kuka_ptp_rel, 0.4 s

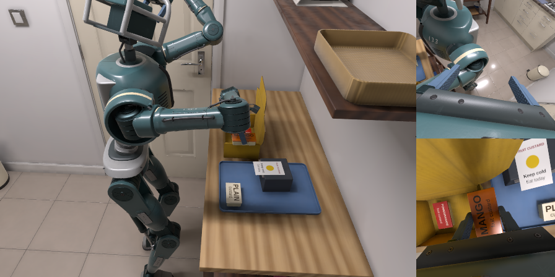R joints 102 17 -111 108 -104 72 -81, 450 -27 990, 33 -2 -94, -10 -100 -1, 56. L joints 106 4 39 111 -5 112 58, 73 326 1380, -53 -54 -65, -69 72 -3, 110. Torso joints 454. Base. Camera 204 -982 1750, 8 78 -62, 100 -9 2

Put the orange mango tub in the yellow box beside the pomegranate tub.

R: PTP_REL {A1 -2.53, A2 -12.94, A3 2.31, A4 -13.82, A5 2.83, A6 1.75, A7 0.11}
R: GRIP(53.1)
L: PTP_REL {A1 -2.54, A2 -0.25, A3 -6.72, A4 0.95, A5 -14.79, A6 -2.26, A7 -2.89}
